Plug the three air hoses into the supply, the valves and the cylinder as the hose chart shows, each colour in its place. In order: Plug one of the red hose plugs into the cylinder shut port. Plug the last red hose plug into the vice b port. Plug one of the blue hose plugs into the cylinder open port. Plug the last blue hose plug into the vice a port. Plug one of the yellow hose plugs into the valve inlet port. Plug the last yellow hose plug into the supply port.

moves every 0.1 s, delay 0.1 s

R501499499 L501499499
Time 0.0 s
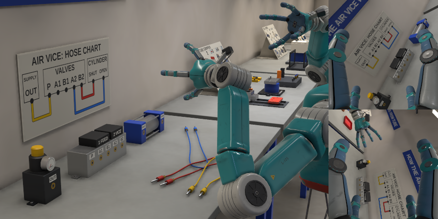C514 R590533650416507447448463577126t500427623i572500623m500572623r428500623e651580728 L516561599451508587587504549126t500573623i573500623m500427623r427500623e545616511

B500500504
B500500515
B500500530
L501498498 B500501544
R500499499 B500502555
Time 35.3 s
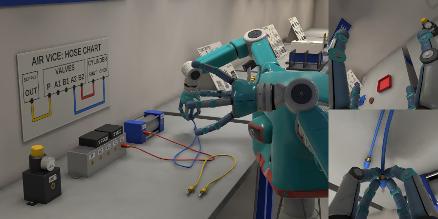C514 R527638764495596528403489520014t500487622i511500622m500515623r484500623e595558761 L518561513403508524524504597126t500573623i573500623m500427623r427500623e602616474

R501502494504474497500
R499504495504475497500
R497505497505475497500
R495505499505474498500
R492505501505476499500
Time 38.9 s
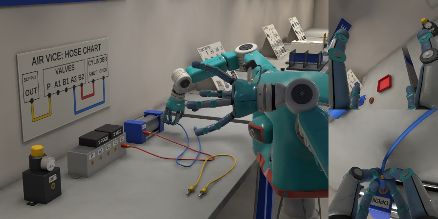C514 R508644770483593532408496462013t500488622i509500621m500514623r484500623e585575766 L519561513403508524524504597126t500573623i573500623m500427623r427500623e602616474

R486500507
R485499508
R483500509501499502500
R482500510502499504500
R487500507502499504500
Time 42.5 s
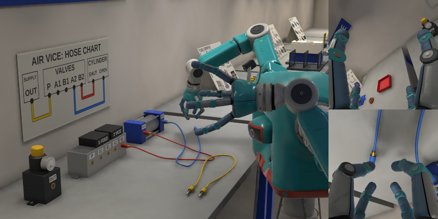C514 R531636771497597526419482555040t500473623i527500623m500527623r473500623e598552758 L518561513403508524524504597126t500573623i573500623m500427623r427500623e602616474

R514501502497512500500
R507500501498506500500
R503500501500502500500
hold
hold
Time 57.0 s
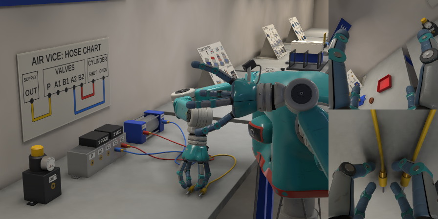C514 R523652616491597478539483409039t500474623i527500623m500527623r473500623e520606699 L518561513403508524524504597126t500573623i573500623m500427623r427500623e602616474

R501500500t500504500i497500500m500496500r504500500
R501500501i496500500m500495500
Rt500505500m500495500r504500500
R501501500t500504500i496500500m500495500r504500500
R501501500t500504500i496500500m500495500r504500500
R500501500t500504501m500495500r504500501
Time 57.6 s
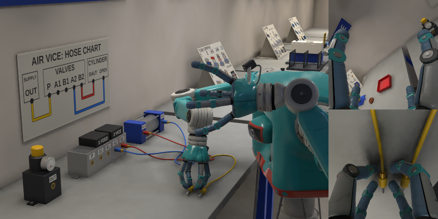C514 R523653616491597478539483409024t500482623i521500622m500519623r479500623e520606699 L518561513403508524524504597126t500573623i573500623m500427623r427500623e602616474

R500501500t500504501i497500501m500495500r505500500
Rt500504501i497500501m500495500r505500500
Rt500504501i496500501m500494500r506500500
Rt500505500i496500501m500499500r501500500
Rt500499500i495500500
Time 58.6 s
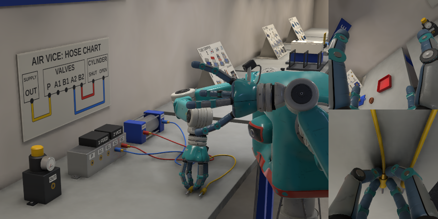C514 R523652616491597478539483409012t500490623i513500623m500515624r485500623e520606699 L518561513403508524524504597126t500573623i573500623m500427623r427500623e602616474

R503472506t500512493i484500491m500480489r519500490
R504468508
R503469508
R503476507
R502487504
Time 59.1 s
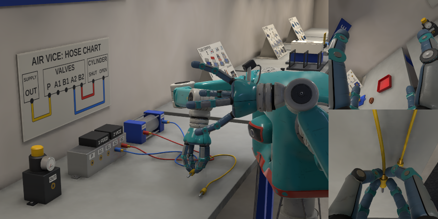C514 R524637620491597478539483410012t500490623i513500622m500515624r485500623e518598702 L518561513403508524524504597126t500573623i573500623m500427623r427500623e602616474

hold
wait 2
R501499500
R497498501500502501500
R489496503498507502500
R479494505497513502500
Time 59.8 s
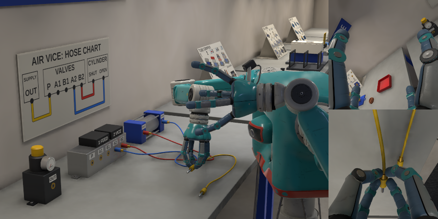C514 R521636621488597477533482407012t500490623i513500623m500515624r485500623e518597703 L518561513403508524524504597126t500573623i573500623m500427623r427500623e602616474

R472494507496519502500
R469495508495522503500
R470496508494524502500
R471497508494524501500
R473499507494524501500
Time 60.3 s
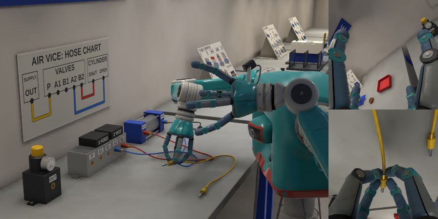C514 R506634625476594476496474403012t500490623i513500623m500515624r485500623e520598709 L518561513403508524524504597126t500573623i573500623m500427623r427500623e602616474

R473500506494524500500
R474501506493523499500
R474501506493523498500
R473502507493523497500
R473503507493523497500
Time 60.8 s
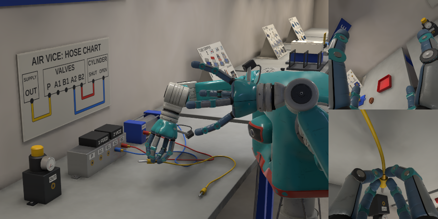C514 R490635628469592477455464418012t500490623i513500623m500515624r485500623e521601710 L518561513403508524524504597126t500573623i573500623m500427623r427500623e602616474

R473503507492523497500
R472503507492523498500
R470505508492523498500
R468507509493523499500
R465509512493523500500
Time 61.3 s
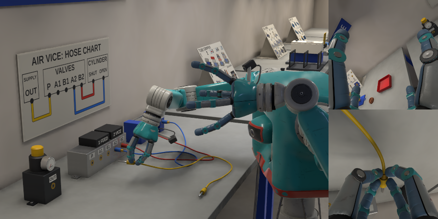C514 R474639633463591479423458451012t500490623i513500623m500515624r485500623e521605709 L518561513403508524524504597126t500573623i573500623m500427623r427500623e602616474

R466511512494520501500e501505498
R473511511497511501500
R482507508
R492503504
R498499501500500500500
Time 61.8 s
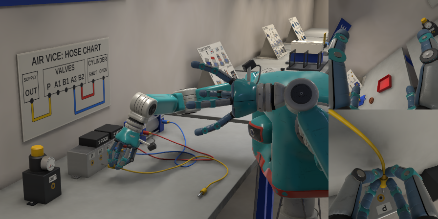C514 R461644638459589481416455469012t500490623i513500623m500515624r485500623e522607708 L518561513403508524524504597126t500573623i573500623m500427623r427500623e602616474

hold
R501498500
hold
R497499503
R491499505499501499500
R488499507499502499500
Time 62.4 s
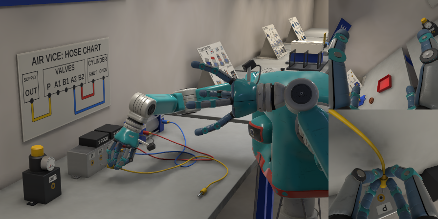C514 R460644639459589481416455469012t500490623i513500623m500515624r485500623e521607707 L518561513403508524524504597126t500573623i573500623m500427623r427500623e602616474

R488499506
R489499505
R491498504
R493498504
R494498504
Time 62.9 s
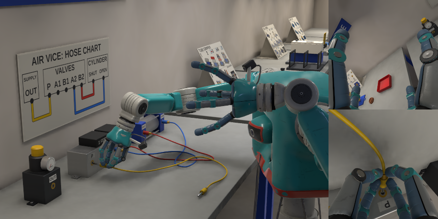C514 R453644642460590481415456471012t500490623i513500623m500515624r485500623e521606706 L518561513403508524524504597126t500573623i573500623m500427623r427500623e602616474

R496499503r519500489
Rt500513492i481500488m500477486r521500487
R500499500t500515491i479500487m500475485r523500486
R500499500t500516490i478500485m500473483r525500484
Rt500515491i480500487m500475485r523500486
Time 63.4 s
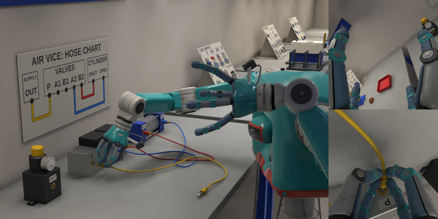C514 R452644642460590481415456471012t500490622i513500622m500515624r485500623e521606706 L518561513403508524524504597126t500573623i573500623m500427623r427500623e602616474

R498499502t500517489i477500484m500472482r526500483
R494499503i476500484m500471481r527500482
R491499505t500519487i474500481m500469478r529500479
R488498506t500522485i471500478m500466475r532500476
R485499508t500524483i468500474m500463471r535500472
R486499507m500463470
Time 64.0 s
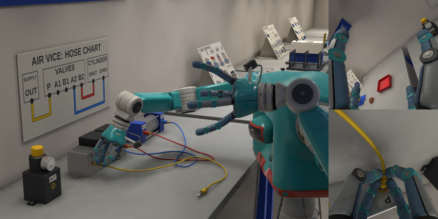C514 R449644643461590480415457470011t500491622i512500622m500515624r485500623e520605705 L519561513403508524524504597126t500573623i573500623m500427623r427500623e602616474

R484499508501501502500t500523483
R482500509501502503500
R484501508501502504500
R487500506502502505500
R486500507502502505500
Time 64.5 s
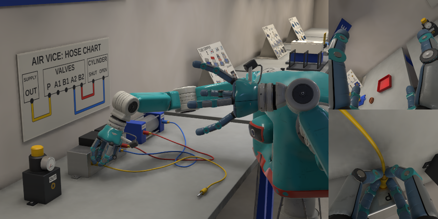C514 R447644644458589482416455471011t500491622i512500622m500515624r485500623e520605704 L519561513403507524524504597126t500573623i573500623m500427623r427500623e602616474

R486500507501502504500
R489499506
R493499504
R497499502
R501499500
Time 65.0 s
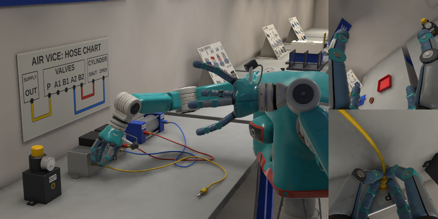C514 R447644644456588483417453471011t500491622i512500622m500515624r485500623e520605705 L518561513403508524524504597126t500573623i573500623m500427623r427500623e602616474

R502499500
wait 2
R500499500t500521484i470500476m500463471r533500473
R499499500t500511492i481500487m500475483r522500485
R499498500t500493499i501500498m500496495r501500496
R501495501t500483502i514500502m500510499r488500500
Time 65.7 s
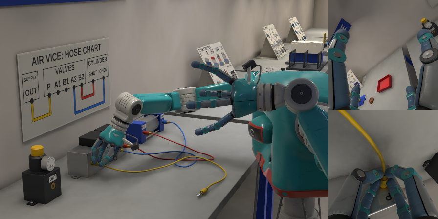C514 R447644644455588484417452471012t500491621i512500621m500516624r486500623e520605705 L518561513403508524524504597126t500573623i573500623m500427623r427500623e602616474

R507486502t500482502i515500502m500512499r487500500
R516477502t500487502i514500502m500512501r488500502
R529472498502494499500t500495501i506500501m500505501r495500501e502488516
R540472494504488499500t500499500i501500500e502486517
R547479488506483499500t500501500
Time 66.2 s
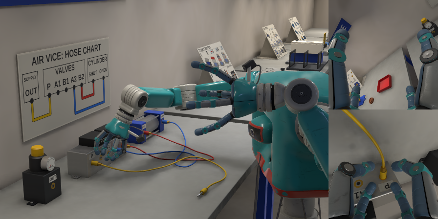C514 R459633644457589483420454463041t500472624i527500623m500527623r473500623e521601712 L518561513403508524524504597126t500573623i573500623m500427623r427500623e602616475

R550487484508479499500
R550493482510477501500
R548495483510476502500
R546497483509476503500
R544499484508476503500
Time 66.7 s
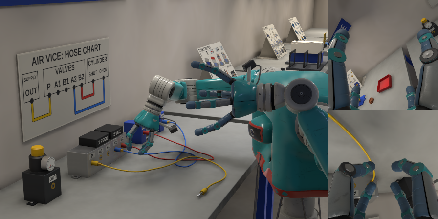C514 R482629636462590481442460429040t500473623i527500623m500527623r473500623e521598713 L518561513403508524524504597126t500573623i573500623m500427623r427500623e602616475

R543500484507476502500
R542500484507476501500
R541500485507475500500
R542501485506475499500
R543503484506475498500
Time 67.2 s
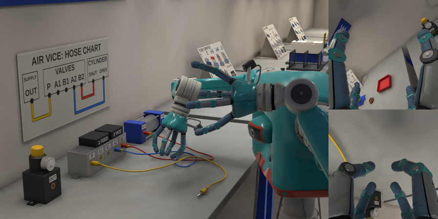C514 R506630627468592477482470406040t500473623i527500623m500527623r473500623e520597709 L518561513403508524524504597126t500573623i573500623m500427623r427500623e602616475

R543506483506475497500
R545509482506476496500
R545511483507478495500
R537510486506484496500
R525508490504490497500
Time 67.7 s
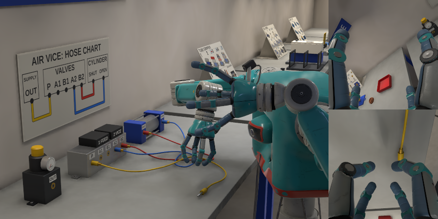C514 R530635618485596478523481404040t500473623i527500623m500527623r473500623e518598697 L518561513403508524524504597126t500573623i573500623m500427623r427500623e602616475

R513505496502495498500
R504501499
hold
hold
R498509494500501500500
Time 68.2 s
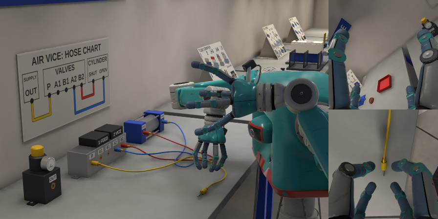C514 R534637616488597479528483406040t500473623i527500623m500527623r473500623e518598694 L518561513403508524524504597126t500573623i573500623m500427623r427500623e602616475

R495521488
R496528489501501500500
R498529494500501500500
R500523498500501500500
R501515499
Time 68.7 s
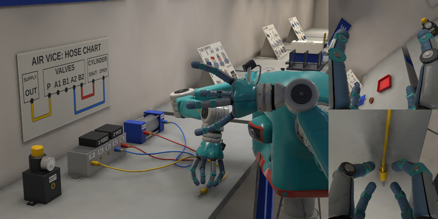C514 R533651612488597480526484405040t500473623i527500623m500527623r473500623e519606692 L518561513403508524524504597126t500573623i573500623m500427623r427500623e602616475

R501507500
R500501500
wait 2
R500500500t500504501i496500501m500494500r505500500
R499499499t500504500
R499500499t500505500i495500500m500494500r505500500
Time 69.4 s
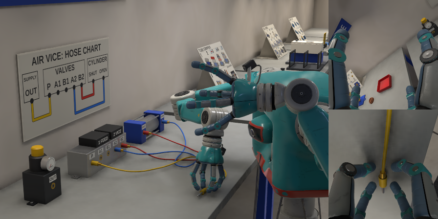C514 R532652612488597481526484405033t500477623i524500623m500523624r476500623e519607691 L518561513403508524524504597126t500573623i573500623m500427623r427500623e602616475

R500501499t500506500i494500500m500494500r505500500
R500501500i495500500m500494500r505500500
R500502500t500505500i495500500m500494500r506500500
Rt500505500i495500500m500494500r506500500
Rt500504500i495500500m500494499r506500499
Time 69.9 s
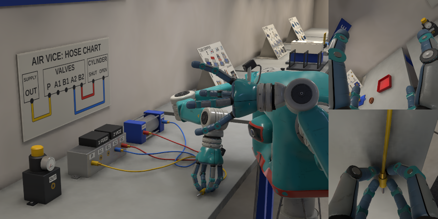C514 R532653612488597480526484405017t500486623i516500623m500516624r483500624e519607691 L518561513403508524524504597126t500573623i573500623m500427623r427500623e602616475

Rt500501500i496500500m500499499r500500499
Rt500499500i495500500r500500499
Rt500504498i495500498m500491496r508500497
Rt500510495i487500493m500482491r518500492
R500500500t500516491i480500487m500475485r525500486
R501494500t500516491i478500485m500474484r526500484
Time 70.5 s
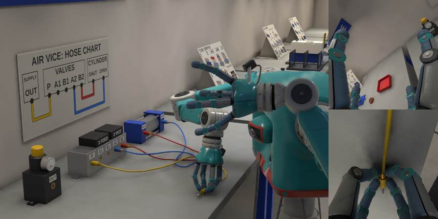C514 R532653612488597480526484405014t500487622i512500623m500515623r484500623e519607691 L518561513403508524524504597126t500573623i573500623m500427623r427500623e602616475

R501486501
R501472502
R502461504
R505457508
R507460511
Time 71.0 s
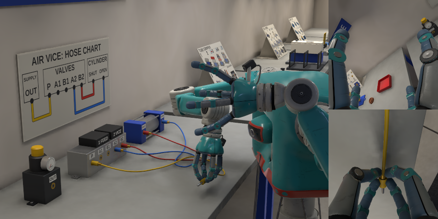C514 R533640613488597480526484405013t500488622i511500622m500514623r484500623e517598692 L518561513403508524524504597126t500573623i573500623m500427623r427500623e602616475

R505476508
R503491503
R501498500
hold
hold
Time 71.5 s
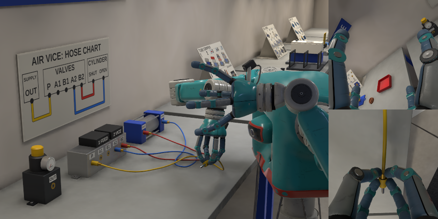C514 R535632616488597480526484405013t500488622i511500622m500514623r484500623e517595692 L518561513403508524524504597126t500573623i573500623m500427623r427500623e602616475

hold
B500500503
B501500513
B503500528
L502499499 B504501543
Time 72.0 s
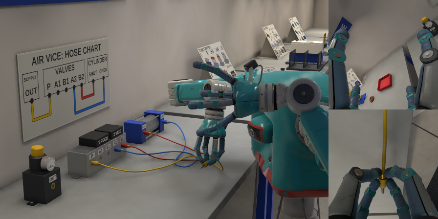C514 R534632614489597480530484406013t500488622i511500622m500514623r484500623e514595690 L521561511402508520521504598126t500573623i573500623m500427623r427500623e607616475

B505502554
R500499499 L501499499 B506503562
B508505568
L501499499 B508506571
B508508569
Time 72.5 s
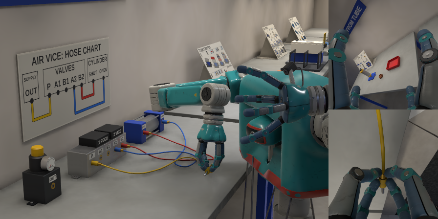C514 R534632597494597478552484416013t500488622i511500622m500514623r484500623e496595666 L547561494400508496496504600126t500573623i573500623m500427623r427500623e638616481

B508510562
B507513552
L499499500 B506514546
B505516539
B504517527
